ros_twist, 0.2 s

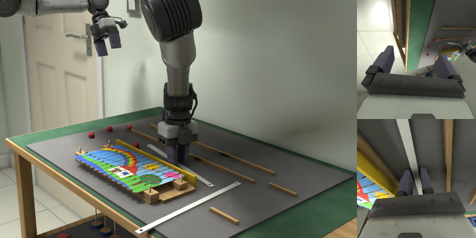R 228 -262 23, 0 0 -100, 99 10 0, 21. L 223 329 235, 10 -38 -92, 22 -89 40, 94. Base. Camera -268 -1322 492, 41 87 -29, 91 -42 1

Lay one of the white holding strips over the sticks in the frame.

right_twist: {linear: {x: -0.001, y: -0.001, z: -0.010}, angular: {x: 0.00, y: 0.00, z: 0.00}}
right_gripper: {position: 0.021}
left_twist: {linear: {x: 0.000, y: 0.000, z: 0.000}, angular: {x: 0.00, y: 0.00, z: 0.00}}
left_gripper: {position: 0.094}
cmd_vel: {linear: {x: 0.000, y: 0.000}, angular: {z: 0.00}}
